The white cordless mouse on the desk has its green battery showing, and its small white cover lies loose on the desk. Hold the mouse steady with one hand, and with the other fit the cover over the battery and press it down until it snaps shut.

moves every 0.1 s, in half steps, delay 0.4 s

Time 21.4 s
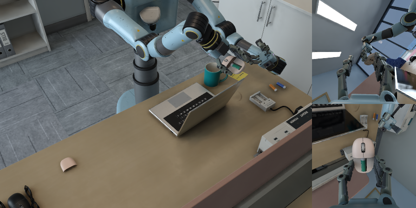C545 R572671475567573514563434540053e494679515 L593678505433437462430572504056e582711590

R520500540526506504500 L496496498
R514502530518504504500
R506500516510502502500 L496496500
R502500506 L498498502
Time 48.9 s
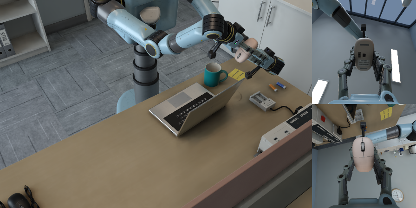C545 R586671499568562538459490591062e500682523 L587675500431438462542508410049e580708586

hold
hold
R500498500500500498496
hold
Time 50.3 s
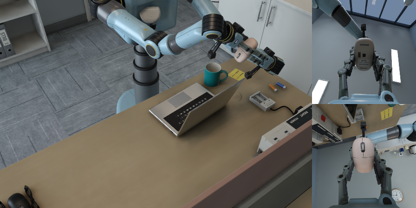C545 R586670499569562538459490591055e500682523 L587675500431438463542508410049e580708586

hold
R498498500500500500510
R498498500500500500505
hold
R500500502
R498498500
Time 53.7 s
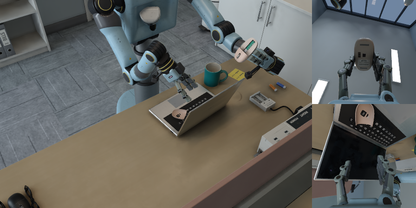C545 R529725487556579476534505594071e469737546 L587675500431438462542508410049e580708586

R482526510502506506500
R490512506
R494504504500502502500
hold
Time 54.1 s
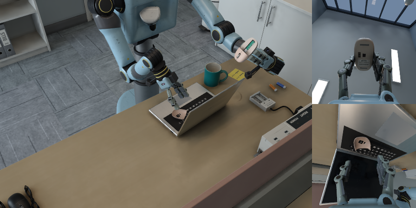C545 R522736491548584474541505591071e465742556 L587675500431438462542508410049e580708586

hold
R500506498504496504500
R498516494510494508500
R492530492514492512500
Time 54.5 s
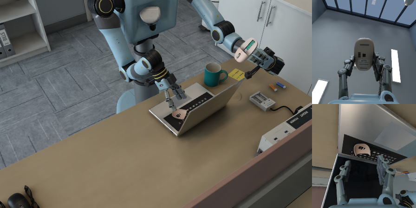C545 R521737492547584473543505590071e465743558 L587675500431438462542508410049e580708586

R488538492516490514500
R488538496512492512500
R494532498
R498522502
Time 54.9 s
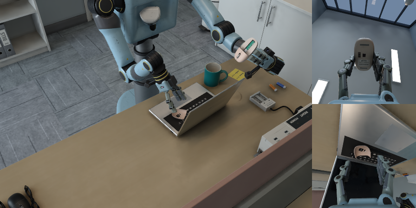C545 R520741491543588480539502592071e464742553 L587675500431438462542508410049e580708586

R498514502
hold
hold
hold
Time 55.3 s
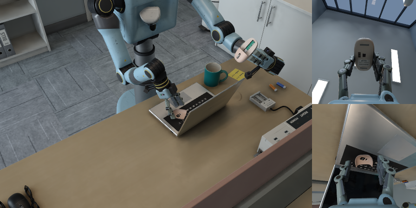C545 R519747490539591486536499593071e461742552 L587675500431438462542508410049e580708586

R502500500500500500489
R504502498
hold
R500500500
hold
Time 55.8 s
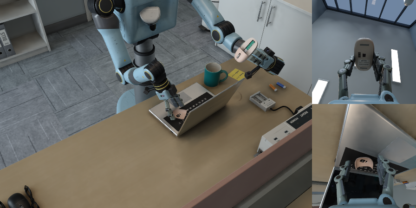C545 R519748490539591486536499593070e461743552 L587675500431438462542508410049e580708586

hold
hold
hold
R500500502500500500493
hold
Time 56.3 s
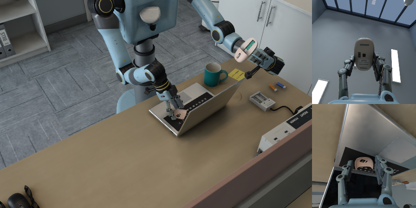C545 R519749490539591486536499593060e461743552 L587675500431438462542508410049e580708586

hold
R500498500
hold
hold
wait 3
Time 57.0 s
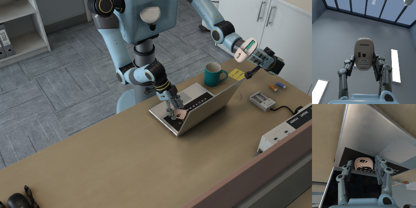C545 R519749490539591486536499593057e461743552 L587675500431438462542508410049e580708586

hold
R498498500500500500497
hold
hold
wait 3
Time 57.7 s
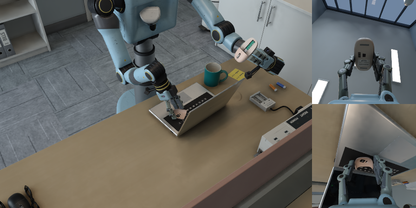C545 R519749490539591486536499593052e461743552 L587675500431438462542508410049e580708586

R500486500
R496476496498500502500
R478484472490500510500
R454504444480498522500
R429524423472496534500
R411536415470492544500
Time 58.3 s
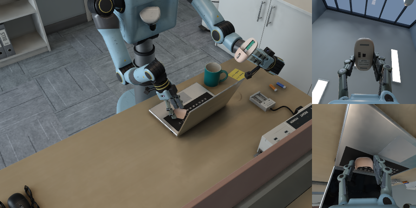C545 R519746489539591486536499593052e462742551 L587675500431438462542508410049e580708586

R399540413472490552500
R385556407475488560500
R371564401475484566500
R393544419478484556500
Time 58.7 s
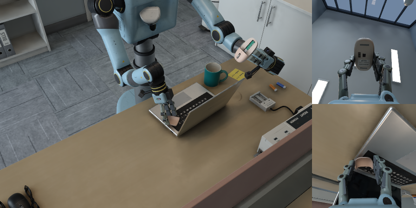C545 R508748476521593472531521593051e458741545 L587675501431438463542507410049e580708586

R502500498498500500500 L504500502
R502498500 L506502504
L502500502
hold
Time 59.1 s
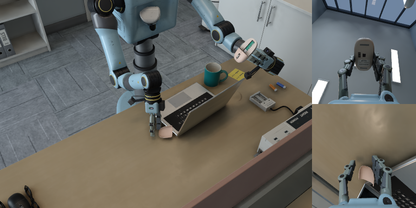C545 R495753466502594465520534592048e454740542 L587675499431438463542508410049e579707585

hold
R502488502506496490500
R506474504512494480500
R512460500516494476500
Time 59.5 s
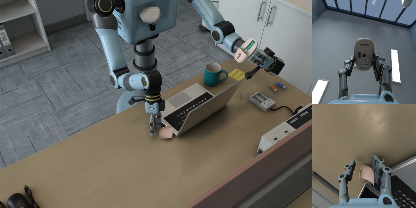C545 R495752466502594465520534592049e455740541 L588675500431438462542508410049e580708586

R524458500516492474500
R532460498516492474500
R536466496516494474500 L500500502
R534476496518494474500
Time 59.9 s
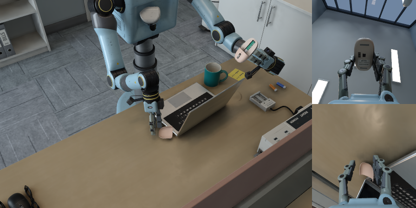C545 R496748466513595471521526594050e450738536 L587675500431438462542508410049e580708586

R528484496516494476500
R516492498510496484500
R506494500
hold
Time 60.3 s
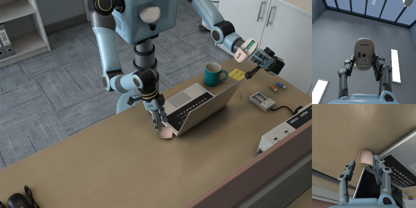C545 R504742465532593485519509598050e447733528 L588676500431438462542508410049e580708586

hold
hold
hold
R496504500504498498516
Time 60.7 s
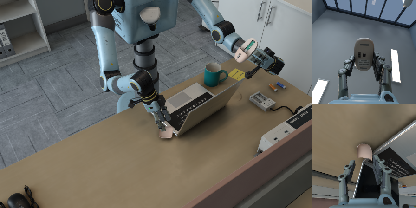C545 R505741465537592487519506598050e445732526 L588676500431438462542508410049e580708586

R494510498510496496500
R492520496520494494500
R492528496524494494500
R492534498522494494500
R496534500518494494500
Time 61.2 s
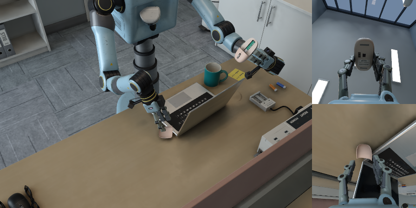C545 R505742465538592491517503598058e444732525 L588675500431438462542508410049e580708586

R502528502
R504522502504500498500
R506514504
R502508502
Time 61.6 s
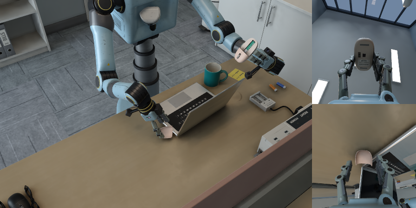C545 R504750464542590508512485598066e441729522 L588676500431438462542508410049e580708586

R502504500
hold
hold
hold
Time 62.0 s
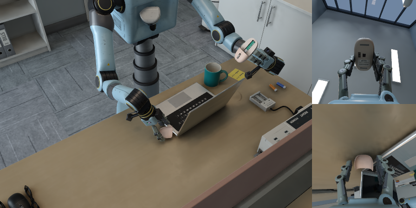C545 R505752465543590509512485598066e441730523 L588676500431438462542508410049e580708586

R500498502500500500485
hold
hold
hold
hold
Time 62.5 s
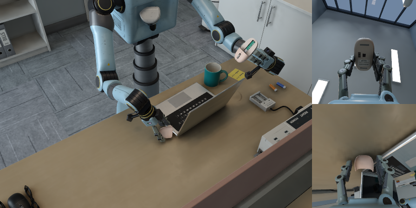C545 R505752465543590509512485598060e441730523 L588676500431438462542508410049e580708586

hold
hold
hold
R498502500
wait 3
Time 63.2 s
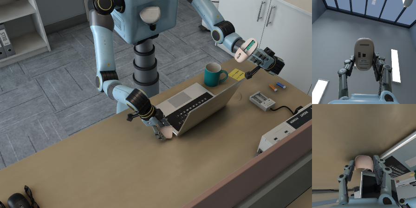C545 R505752465543590509512485598051e441730523 L588676500431438462542508410049e580708586

R498498498
R496498492
R490498484
R486498476
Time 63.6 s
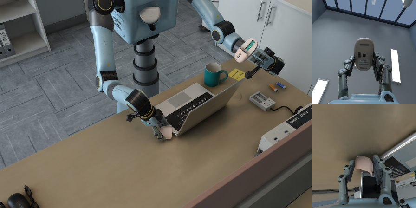C545 R505753465543590509512485598051e441730523 L588676500431438462542508410049e580708586

R484498472
R486496470496500500500
R486494470492500502500
R486490470486500502500
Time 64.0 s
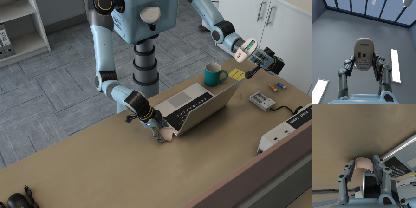C545 R503753462543590509512484598051e440729521 L588676500431438462542508410049e580708586

R488484472482500502500
R492478474480500502500
R496474474480500504500
R496476474482500502500
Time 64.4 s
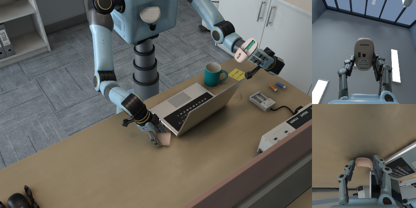C545 R500752455542591505512489599051e439726518 L588676500431438462542508410049e580708586

R496480472486500502500
R496486470490500500500
R496488468
R496492466
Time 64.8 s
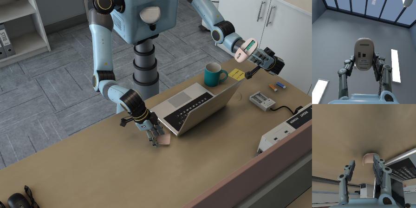C545 R499747449541591491512504599051e439726518 L588676500431438462542508410049e580708586

R494492466502502500500
R496490468
R496486470504500500500
R496484472506500500500
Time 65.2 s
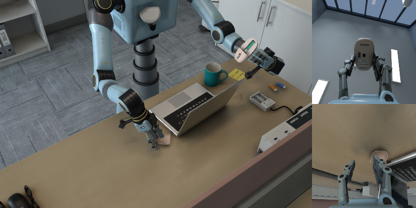C545 R498745443541591489512507599051e440723515 L588676500431438462542508410049e580708586

R496478478506500500500
R496476484506500500500
R498478492
R500486496502502500500
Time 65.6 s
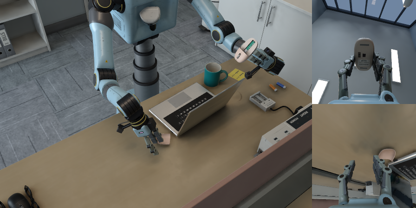C545 R497742436541591493512503599051e443716510 L588676500431438462542508410049e580708586

R500494500
R500496500
hold
hold
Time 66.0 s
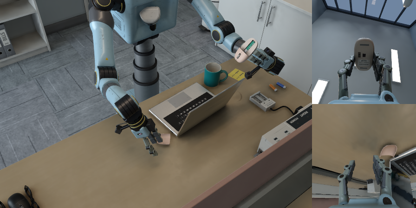C545 R497739434541591495513500599051e444712507 L588676500431438462542508410049e580708586

R502500512500498500517
R504502524
R508504546502498500500
R511508564502498502500
R515516574504498502500
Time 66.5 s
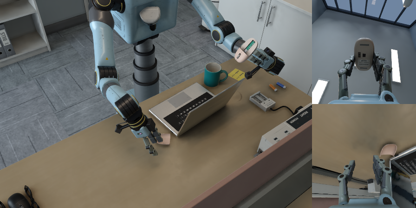C545 R497739434541591495513500599051e444712507 L588676500431438462542508410049e580708586

R515524576504498502500
R513536564504498502500
R508544548
R504544528502498500500
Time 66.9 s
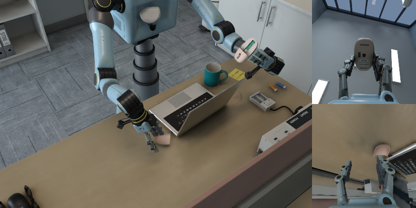C545 R499740444540592496511500599068e442720513 L588676500431438462542508410049e580708586

R502538514
R500528504
R500518502
hold
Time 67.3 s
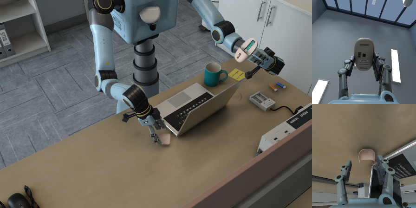C545 R501749456539592498510498599068e441728520 L588676500431438462542508410049e580708586

hold
hold
hold
hold
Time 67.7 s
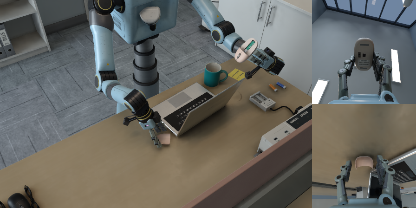C545 R501753457539592498510498599068e440729521 L588676500431438462542508410049e580708586

hold
R500498500
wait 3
R500502502500500500489
hold
hold
R498500500
hold
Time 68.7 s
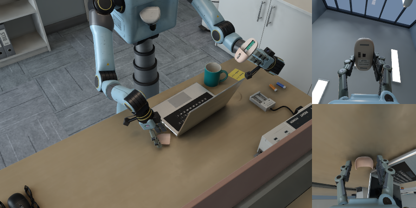C545 R501753457539592498510498599068e441729521 L588676500431438462542508410049e580708586

hold
hold
hold
R500498500500500500493
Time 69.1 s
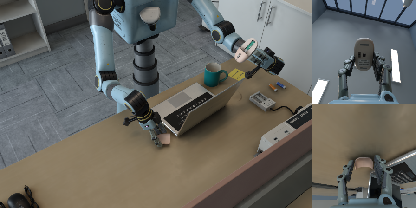C545 R501753457539592498510498599057e440729521 L588676500431438462542508410049e580708586

hold
hold
hold
hold
hold
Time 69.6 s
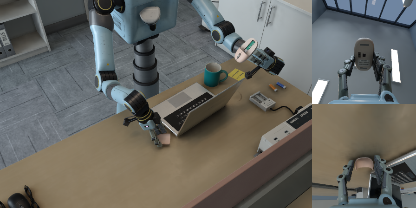C545 R501753457539592498510498599053e440729521 L588676500431438462542508410049e580708586

R500486500494498498500
R498474498484496498500
R490462490472490508500
R480456480462486522500
R472460470458480538500
R466468466456478550500
